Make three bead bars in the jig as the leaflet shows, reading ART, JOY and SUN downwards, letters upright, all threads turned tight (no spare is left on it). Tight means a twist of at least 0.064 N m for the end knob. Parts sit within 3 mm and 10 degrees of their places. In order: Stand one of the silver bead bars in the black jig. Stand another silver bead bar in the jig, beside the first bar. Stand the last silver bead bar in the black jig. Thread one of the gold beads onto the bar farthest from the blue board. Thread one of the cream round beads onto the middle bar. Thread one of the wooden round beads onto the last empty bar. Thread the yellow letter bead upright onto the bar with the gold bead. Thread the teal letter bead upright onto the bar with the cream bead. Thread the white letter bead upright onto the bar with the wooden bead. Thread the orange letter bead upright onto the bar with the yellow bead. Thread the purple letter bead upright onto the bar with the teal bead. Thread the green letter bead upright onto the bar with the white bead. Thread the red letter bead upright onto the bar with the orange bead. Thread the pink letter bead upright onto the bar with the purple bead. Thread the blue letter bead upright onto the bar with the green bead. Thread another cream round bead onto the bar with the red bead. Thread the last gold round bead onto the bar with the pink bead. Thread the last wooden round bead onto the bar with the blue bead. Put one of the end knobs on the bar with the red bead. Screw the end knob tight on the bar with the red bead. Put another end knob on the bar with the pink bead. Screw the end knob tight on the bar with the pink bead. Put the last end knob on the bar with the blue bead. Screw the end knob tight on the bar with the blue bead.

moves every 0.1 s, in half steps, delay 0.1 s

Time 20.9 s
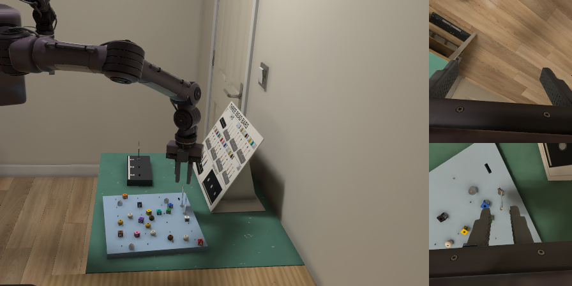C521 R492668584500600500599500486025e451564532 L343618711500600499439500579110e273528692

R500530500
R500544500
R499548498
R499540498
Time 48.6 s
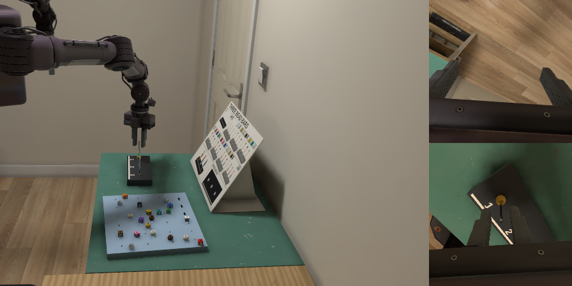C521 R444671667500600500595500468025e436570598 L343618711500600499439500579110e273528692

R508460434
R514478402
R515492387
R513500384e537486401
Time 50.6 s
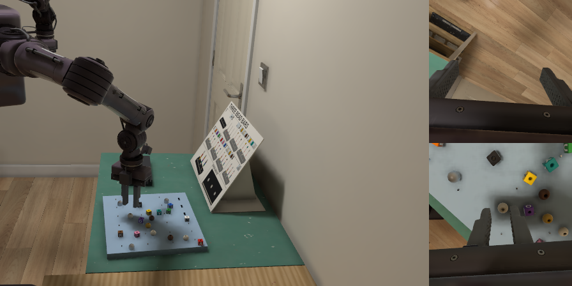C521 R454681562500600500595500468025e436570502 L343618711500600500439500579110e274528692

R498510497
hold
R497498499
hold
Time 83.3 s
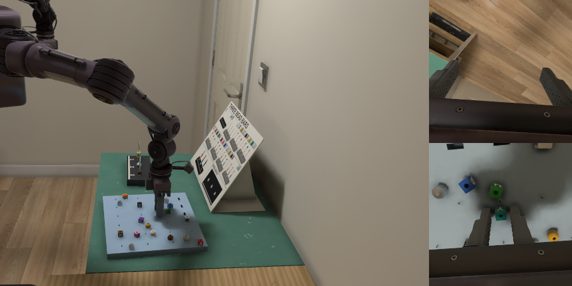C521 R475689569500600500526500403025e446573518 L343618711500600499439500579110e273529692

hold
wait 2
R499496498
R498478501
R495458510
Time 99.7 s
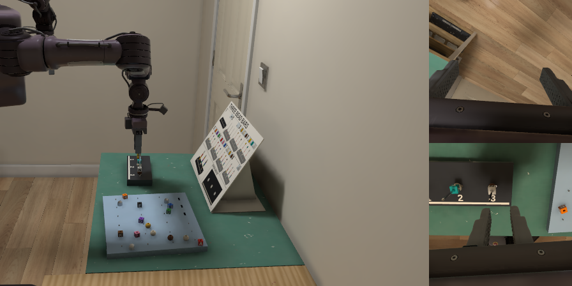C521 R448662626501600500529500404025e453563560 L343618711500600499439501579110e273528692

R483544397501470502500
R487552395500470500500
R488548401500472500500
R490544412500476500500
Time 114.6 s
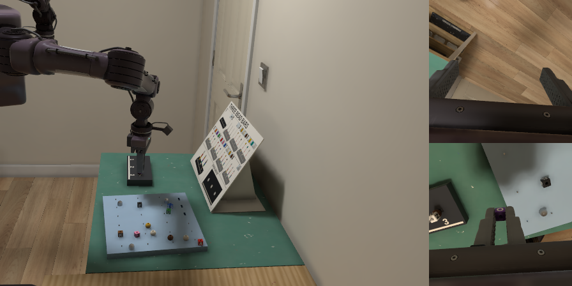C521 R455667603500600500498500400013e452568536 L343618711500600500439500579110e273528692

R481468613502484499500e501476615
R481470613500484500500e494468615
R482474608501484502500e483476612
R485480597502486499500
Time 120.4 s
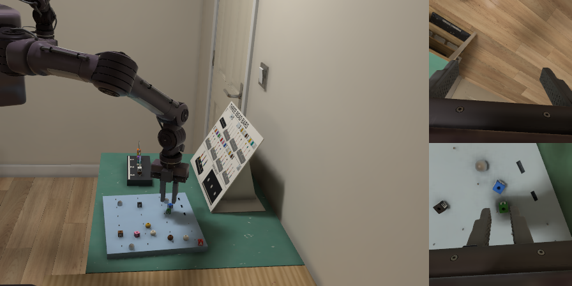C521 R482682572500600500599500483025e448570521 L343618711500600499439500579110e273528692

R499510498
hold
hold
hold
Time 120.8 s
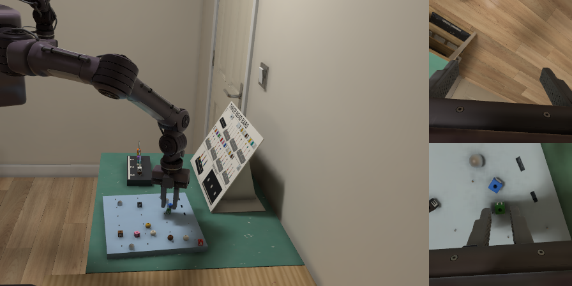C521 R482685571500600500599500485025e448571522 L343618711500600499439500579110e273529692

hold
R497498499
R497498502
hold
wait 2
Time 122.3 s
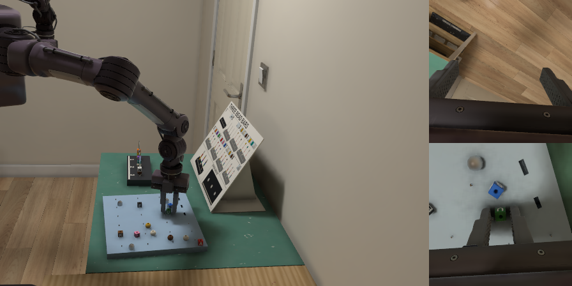C521 R482689572500600500599500487025e449573524 L343618711500600499439500579110e273529692

hold
hold
hold
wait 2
R497496499
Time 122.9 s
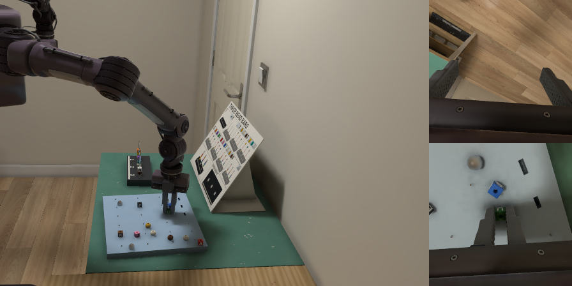C521 R482689572499600500599501487013e449572524 L343618711500600499439500579110e273529692

R495476503
R491454512499498498500
R477448543500494500500
R460452572500490500500
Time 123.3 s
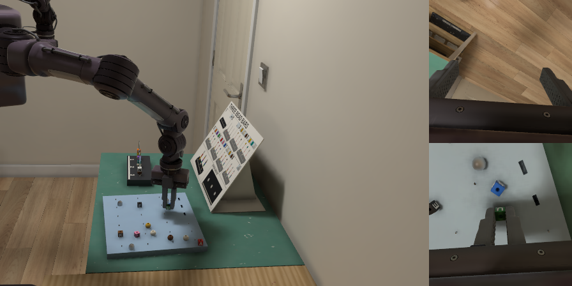C521 R482684573500600500599500487013e448571522 L343618711500600499439500579110e273529692

R451458592500486500500
R447460601500482500500e520484563
R444460603500482500500e518482571
R443458601500482500500
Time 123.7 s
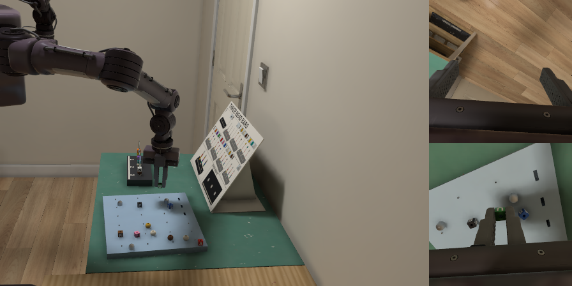C521 R472674592500600500600500498013e451567531 L343618711500600499439500579110e273528692

R445458600500482500500
R448456598501484502500
R451458592501484502500
R456460584500486500500
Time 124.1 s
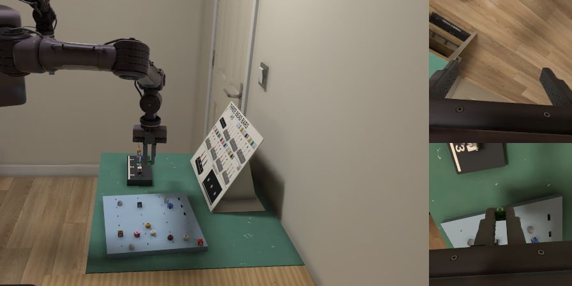C521 R459665614500600500599500511013e453564548 L343618711500600499439500579110e273529692

R461474569500488500500
R469492552500490500500
R483508529
R494518509
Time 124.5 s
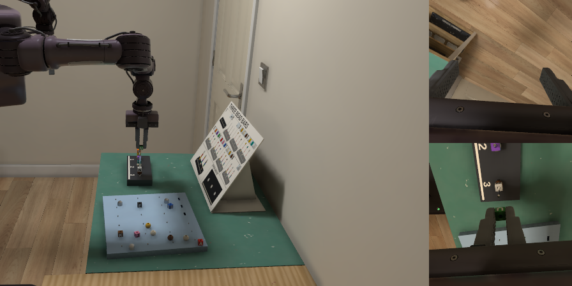C521 R451660631500600500598500520013e452563562 L343618711500600499439500579110e273529692

R499514498
hold
hold
hold
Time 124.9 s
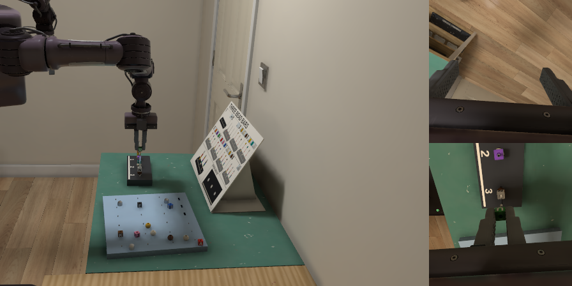C521 R450662632500600500598500521013e452564564 L343618711500600499439500579110e273529692

R501512497
R502526499e498506513
R501528497e498506513
R501526497e500516507
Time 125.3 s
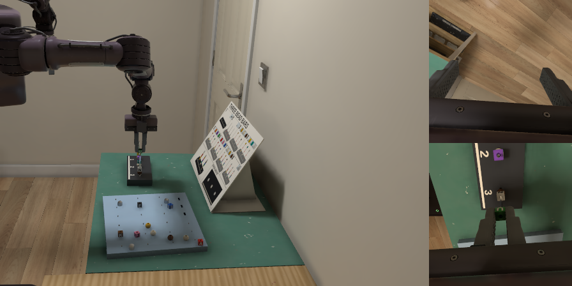C521 R450665632500600500598500521013e452565565 L343618711500600499439500579110e273528692

R500538496e500522512
R499548498e496530512
R499546498502498499500e497526514
R501536497
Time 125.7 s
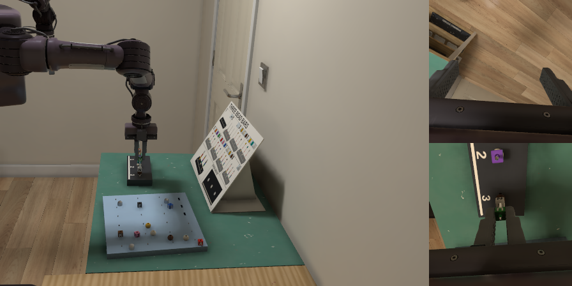C521 R450674632500600500598500521013e451569567 L343618711500600499439500579110e273528692

R501516497
hold
hold
hold
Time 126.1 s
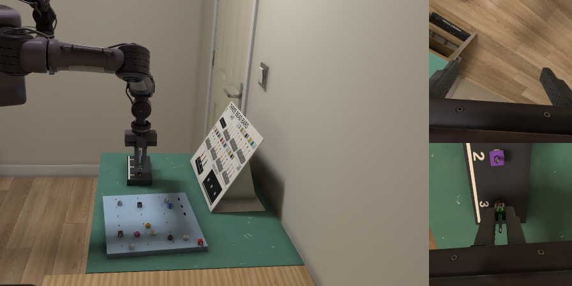C521 R450679632500600500598500522013e451572568 L343618711500600499439500579110e273529692

hold
hold
R500500496
hold
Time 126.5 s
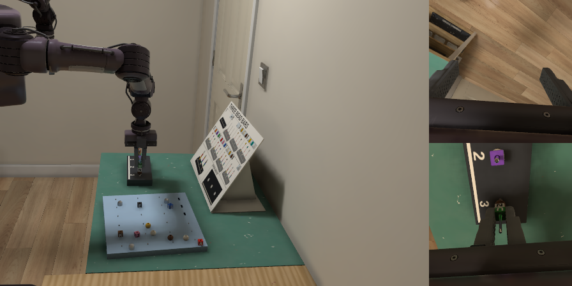C521 R450679632500600500598500522013e451572568 L343618711500600499439500579110e273529692

hold
R500500496500500500512
hold
hold
hold
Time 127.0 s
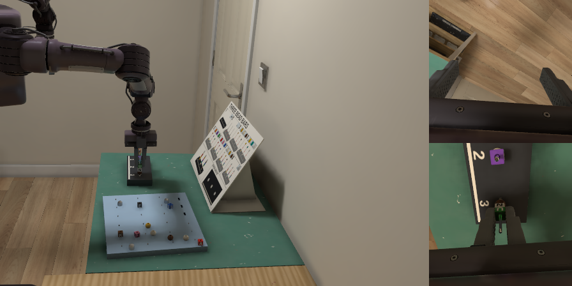C521 R450679632500600500598500522016e451572568 L343618711500600499439500579110e273529692

R499496498
R499474498
R499452498
R502438496
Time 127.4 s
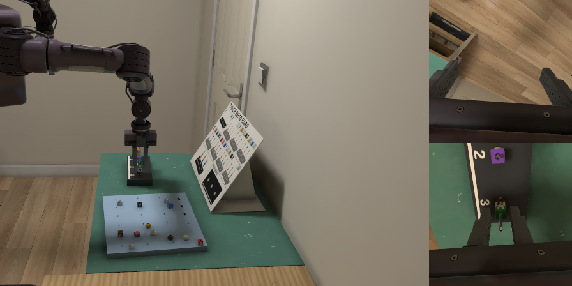C521 R450677632500600500598500522025e451571567 L343618711500600499439500579110e273529692

R504436488
R516454464
R532480438500502500500
R548502414
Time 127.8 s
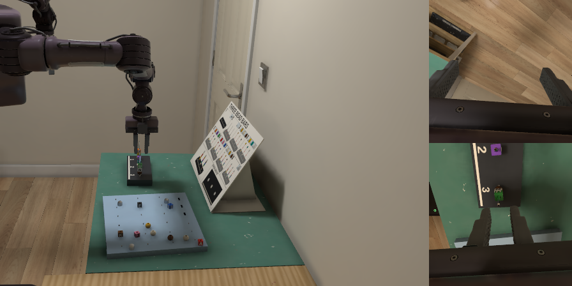C521 R452664629501600500598499522025e452564561 L343618711500600499439501579110e273529692

R554514401
R555520395498502501500
R554520398
R553518399500502500500
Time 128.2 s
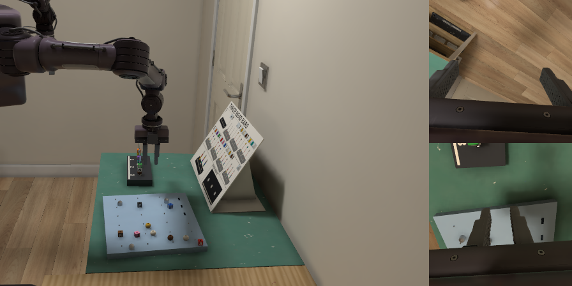C521 R464667609500600500598500520025e453564543 L343618711500600499439500579110e273529692

R554516398e485500431
R556516397500502500500e485496441
R554514398
R554514398500502500500
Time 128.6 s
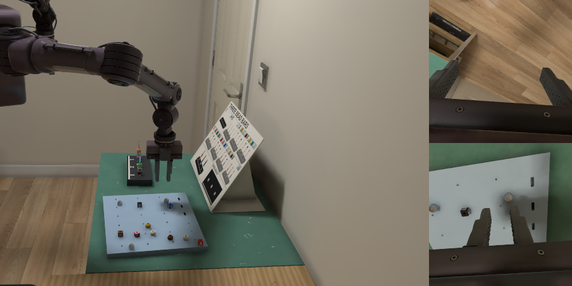C521 R477671586500600500598500519025e450565527 L343618711500600499439500579110e273528692

R554516398e482518457
R554514398
R554512398
R554512398499502498500
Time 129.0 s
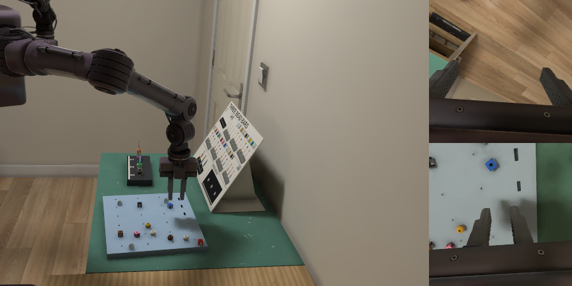C521 R489674564500600500598500518025e446567517 L343618711500600499439500579110e273529692

R553514399
R551512407
R546512415500502500500
R536520433
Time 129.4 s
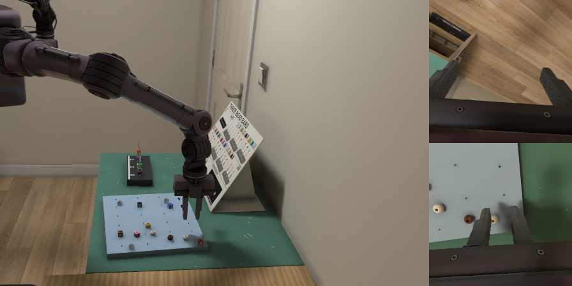C521 R502678542500600500598500517025e444569514 L343618711500600500439500579110e273529692

R524526452
R514526473
R503520489
R498510497
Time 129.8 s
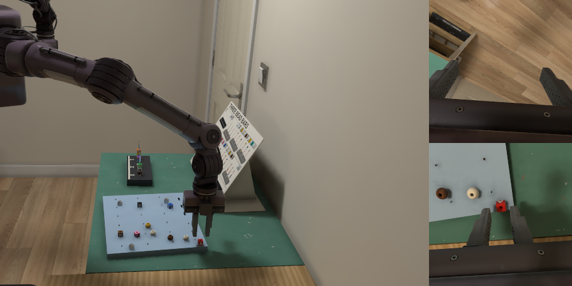C521 R509683531499600500599501517025e446573518 L343618711500600500439500579110e273529692

hold
hold
hold
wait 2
R497496502
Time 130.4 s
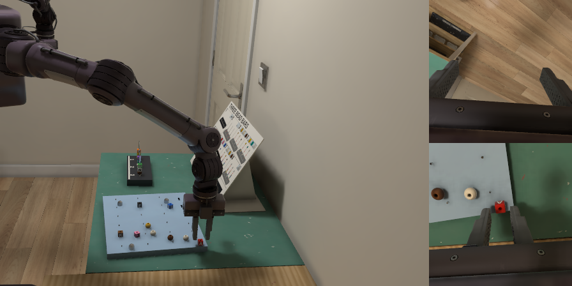C521 R509685530500600500599500516025e446574518 L343618711500600500439500579110e273529692

R495496503
hold
R498498501
hold
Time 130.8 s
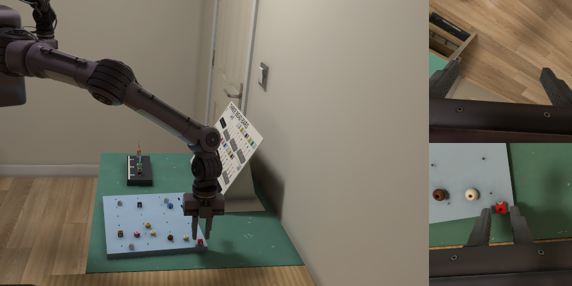C521 R508684531500600500599500516025e446573518 L343618711500600500439500579110e273529692

hold
R497508499500494500500
R496516500500490500500
R496518500
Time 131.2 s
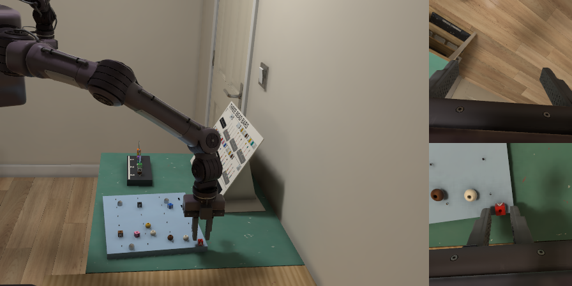C521 R508686531500600500598500519025e446574519 L343618711500600500439500579110e273529692

R498514501
R498508501
hold
hold
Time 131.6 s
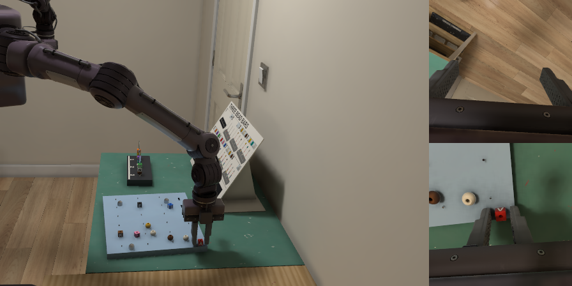C521 R508689531499600500598501521025e447576521 L343618711500600500439500579110e273529692

hold
R497496499500500500475
hold
hold
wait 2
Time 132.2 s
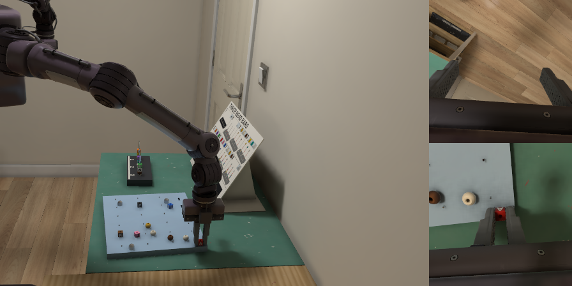C521 R508689531499600500598501521013e447576521 L343618711500600500439500579110e273529692

hold
R497486502
R495466508
R485456528
R468458562
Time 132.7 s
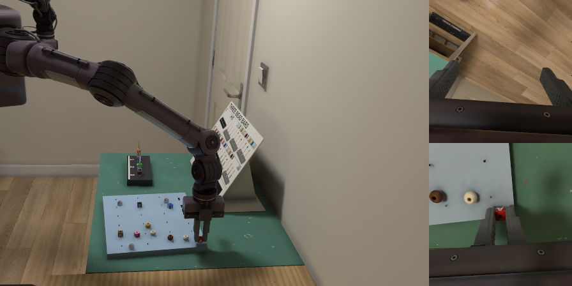C521 R508686532500600500598500521013e446574519 L343618711500600499439500579110e273529692

R456466589
R450474602500500500500
R449480607e509488518
R450480609e516486530
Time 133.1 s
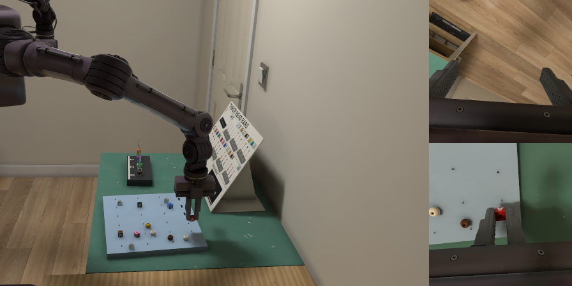C521 R500678549500600500598500521013e445570516 L343618711500600500439500579110e273529692

R448482605500500500500
R448480605
R448480605
R449480607
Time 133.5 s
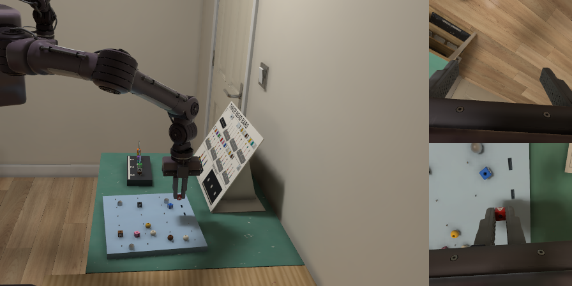C521 R488674573500600500598500521013e448568523 L343618711500600499439500579110e273528692

R449480607
R449480607
R451480606e514496579
R450480604e511492585
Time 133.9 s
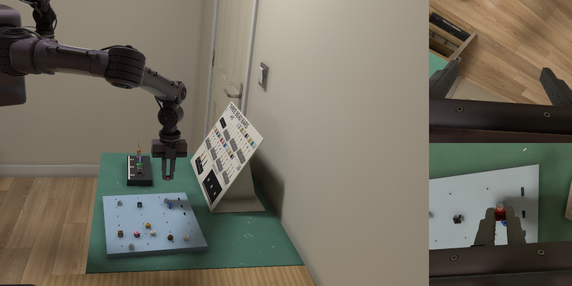C521 R477670597500600500598500521013e452567536 L343618711500600499439500579110e273528692

R448478605
R451478606
R451480603
R450478604
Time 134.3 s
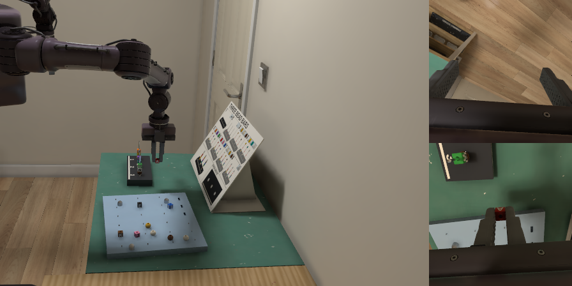C521 R466666621500600500598500521013e453566554 L343618711500600499439500579110e273528692

R450478604
R450478604e469482606
R452478601e461478604
R456478596502498499500
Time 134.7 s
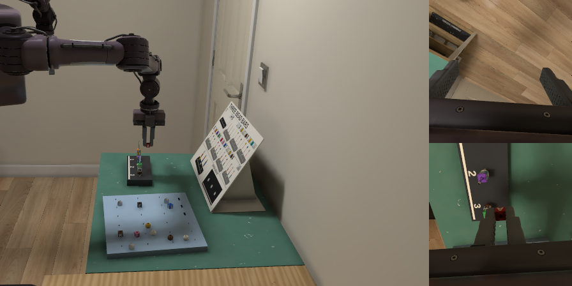C521 R454661645500600500598500521013e449565576 L343618711500600499439500579110e273528692

R461490581
R469500564
R479512542
R488520519
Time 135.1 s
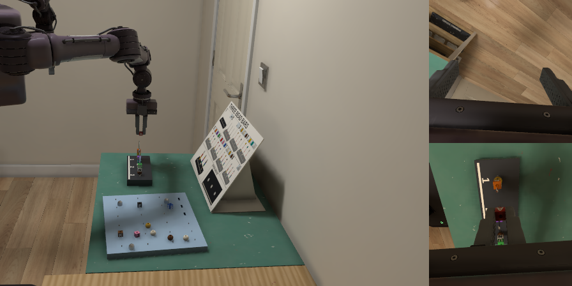C521 R446659664500600500598500521013e439565594 L343618712500600499439500579110e273528692

R496516505
hold
hold
hold
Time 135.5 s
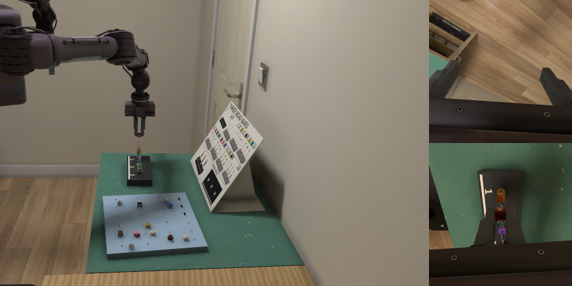C521 R444662667500600500598500521013e437567597 L343618711500600499439500579110e273528692

hold
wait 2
R501500494
R500500493
hold
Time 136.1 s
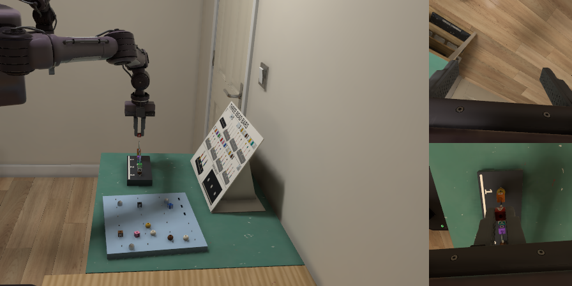C521 R444662667500600500598500521013e437567597 L343618711500600499439500579110e273528692

hold
hold
R501512497
R501526497
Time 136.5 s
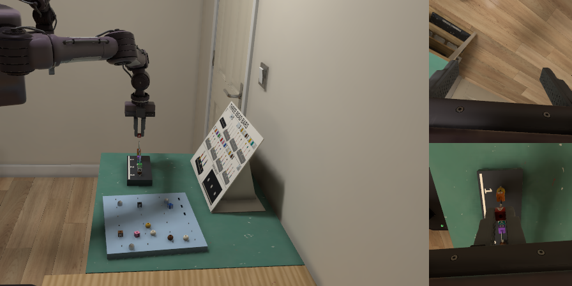C521 R444663666500600500598500521013e437567597 L343618711500600499439500579110e273528692

R500526496
R500516496
R500508496
hold
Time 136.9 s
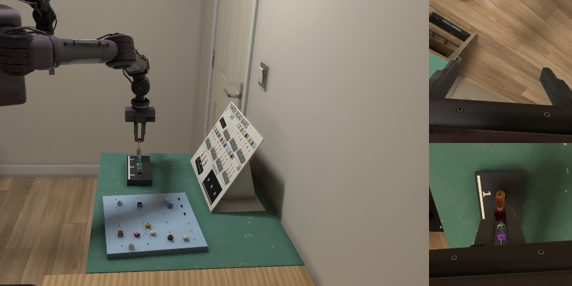C521 R445668666500600500598500521013e436570597 L343618711500600499439500579110e273528692

hold
R499516498
R499532498500502500500
R498532497
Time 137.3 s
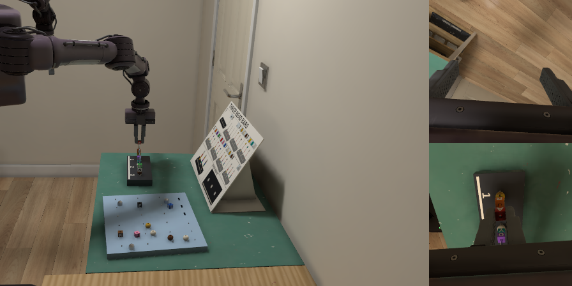C521 R444671666500600500598500521013e436571598 L343618711500600499439500579110e273528692

R500524496
R500514496
hold
hold
